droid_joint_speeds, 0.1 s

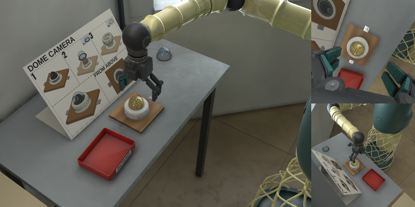R joints 94 8 96 87 94 97 164, 710 206 134, 0 0 -100, -99 -10 0, 112. Torso joints 569. Camera 191 935 1017, 37 -58 -73, -85 -52 -1

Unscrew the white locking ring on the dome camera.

[-0.03, 0.00, -0.03, 0.00, -0.03, -0.03, 0.00, 0.00, 0.001]
